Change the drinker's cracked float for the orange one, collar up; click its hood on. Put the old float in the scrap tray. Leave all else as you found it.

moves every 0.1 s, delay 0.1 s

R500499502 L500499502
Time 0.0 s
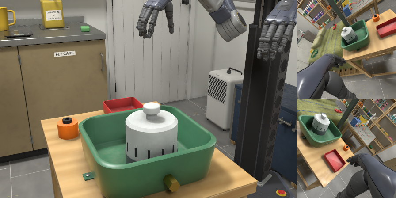C521 R511541508500600500431500427096t515488623i521606624m504606625r487607622l472604602e579542549 L586547461500600500569500573096t515512623i521394624m504394625r487393622l472396602e667542480

B503502500
B512507500
B523513500
R499502496 B534519501
B542524501
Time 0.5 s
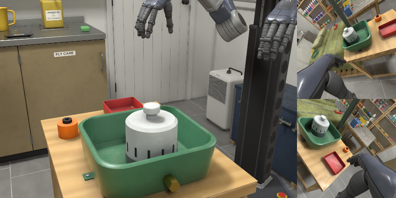C521 R509541500500600500431500427096t515488623i521606624m504606625r487607622l472604602e577542538 L583546453500600500569500573096t515512623i521394624m504394625r487393622l472396602e664542470

B549528501
B552530501
B551530501
B548528500
B544525500
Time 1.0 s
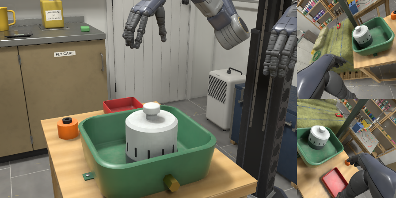C521 R501541467500600500431500427096t515488623i521606624m504606625r487607622l472604602e570542508 L576547420500600501569499573096t515512623i521394624m504394625r487393622l472396602e657542439

B537521501
B527515501
B516509500
hold
hold
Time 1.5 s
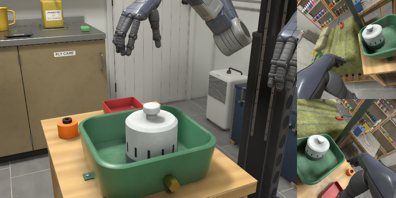C521 R498541452500600500431500427096t515488623i521606624m504606625r487607622l472604602e566542493 L573547406500600501568499573096t515512623i521394624m504394625r487393622l472396602e654542425

hold
L500500500
hold
hold
hold
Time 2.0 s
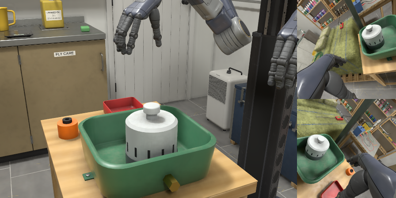C521 R498541453500600500431500427096t515488623i521606624m504606625r487607622l472604602e566542494 L573547406500600501568499573096t515512623i521394624m504394625r487393622l472396602e654542425

hold
R498505509500496500500t500501501i500499501m500498500r500498500l500499501 L489498503500503500500t500499500i500501500m500502500r500502500l500501501
R494513516500492500500t500510501i500490501m500490500r500490500l500493504 L476499501500506500500t500490501i500510501m500510500r500510500l500507504
R490520522499489500500t500511501i500487501m500488500r500488500l500492504 L462500499500510500500t500489501i500513501m500512500r500512500l500508504
R489523524499487500500t500513501i500487500m500488500r500488500l501492504 L452500499499513500500t500485501i500514501m500512500r500512500l501508504
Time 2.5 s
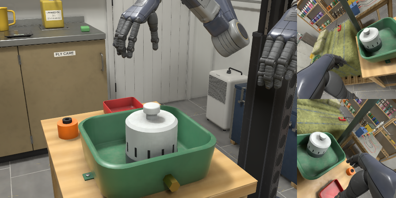C521 R496546458500600500440500420086t515496624i521596625m504598625r488598622l472599605e564546497 L564547406500600501575499567086t515504624i521404625m504402625r488402622l472401605e647539421

R491519522500489500500t500506500i500495500m500495500r500495500l501493503 L447499500499514500500t500487500i500512500m500512500r500512500l501509504
R494513516500492500500t500505500i500497500m500495500r500495500l500499501 L446498500500514501500t500488500i500511500m500512500r500512500l500508503e464483483
R497506509500496500500t500512500i500493500l500497501 L447498500500514501500t500499500i500499500m500501500r500506500l500507502e464483486
Rt500501500i500499500 L447499500499515501500t501484499i500507500m500504500r500506500l500508501e462484489
Rt500499500 L446499500499515501500t500497500i500504500m500504500r500503500l500503500e460484493
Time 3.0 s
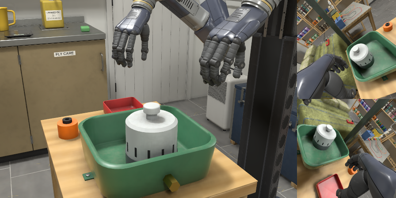C521 R493553465500600500450500413064t515509625i521586625m504590625r488590622l473590609e561550500 L534547405501600500590499544061t515490625i521415626m504413625r488416622l472414610e627530412

L446499499500514501500t500497500i500503500m500505500r500503500l500503500e459483496
L448499499500514501500t500495500i500503500
L452499500499513501500t500501500i500500499m500502500
L463499500499510501500i500501500
L475499500500507501500i500499500
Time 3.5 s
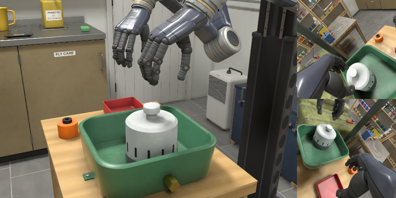C521 R493553465500600500450500413070t515505624i521589625m504590625r488590622l473589609e561550500 L507546405501600500598499521050t515484624i521420625m504419625r488419622l472417610e606522412

L488499500
hold
hold
hold
hold
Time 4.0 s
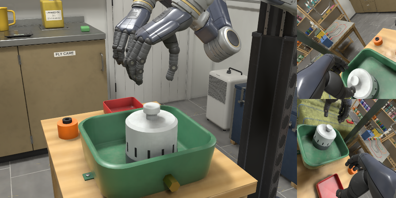C521 R493553465500600500450500413070t515505624i521589625m504590625r488590622l473589609e561550500 L504546404500600500598500518051t515486624i521420626m504420625r488419622l472417610e603521413

hold
L501499502
R501500502
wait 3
L500508500i500501500m500501500r500501500l500501500
L500517499499500500500
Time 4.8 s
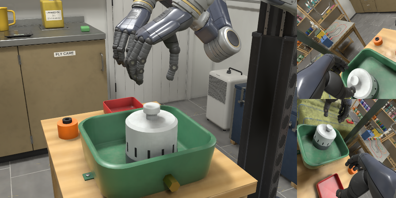C521 R493553465500600500450500413070t515505624i521589625m504590625r488590622l473589609e561550501 L504547404500600500598500518051t515486624i521420626m504420625r488419622l472417610e604521413

L500522498r500501500
L500523497
L500523499e502508503
L500521500t500496500i500504500m500504500r500504500l500503500
L501518501t500495500i500503500m500502500l500504500
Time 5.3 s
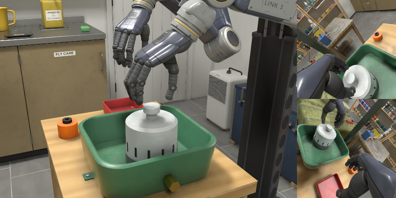C521 R493553465500600500450500413070t515505624i521589625m504590625r488590622l473589609e561550501 L504559403500600500598500518050t515486624i521421626m504421625r488420622l472418610e605527415

L501514501t500497500i500503500m500503500l500501500
L500508501t500495499i500503499m500502499l500501500
Lt499500500i500501500m500501500
hold
Lt500498500i500503500m500503500r500504500l500502500
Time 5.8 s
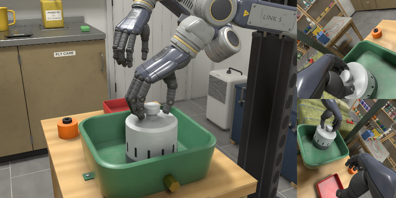C521 R493553465500600500450500413070t515505624i521589625m504590625r488590622l473589609e561550500 L504564403500600500598500518042t515481624i521425625m504424625r488423622l472421610e606529416

Lt500489500i500512500m500512500r500512500l500510500
Li500512500m500512500r500512500l500510500
Lt500489500i500499500m500499500r500512500l500510500
Lt500499500i500504499m500502499r500504500l500506500
Lt501491497i500508498m500504498
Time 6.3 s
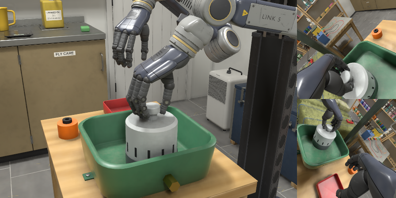C521 R493553465500600500450500413070t515505624i521589625m504590625r488590622l473589609e561550501 L504564403500600500598500518030t515474625i521428626m504428626r488438622l472434610e606529416

R501499501 Lt501485495i499514497m500509498
Lt502483494i499515496m500510497
Lt502482495i499515496r500501500l500501500
L502498501
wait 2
L502491501
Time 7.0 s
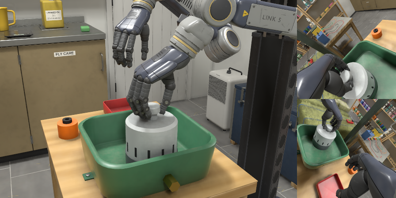C521 R493553465500600500450500413070t515505624i521589625m504590625r488590622l473589609e561550500 L504565403500600500598500518027t515472624i521431626m503430626r488438622l472436610e606529416

R501499500500499500500 L502484501
R503500491 L501478501
R506501481499499500500 L502474501t501486496i499512497m501507498
R507504468500498500500 L502470501t500489496i499507498m501504499
R507506457500498500500e506491491 L503462496t500486496i499508498e496480492
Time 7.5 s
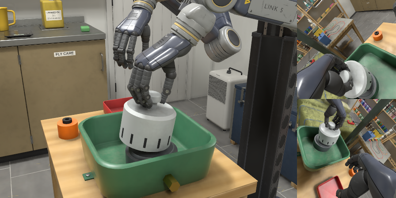C521 R494553459500600500451500413070t515505624i521589625m504590625r488590622l473589609e562549499 L504556403500600499598500518023t516472624i521434625m504433625r488438622l472436610e605524414

R508506452500498500500e506489489 L511468482500499500500t501484495i499509498m500505499e504481490
R510505451499497500500e503488489 L522478466500496500500t501483495i500510498e513488491
R511505450499497501500 L529489458500495500500e518495492
R511505450499498501500 L531496456500495500500m501505498e518498494
R509505451499498500500 L531499455500495500500e517498495
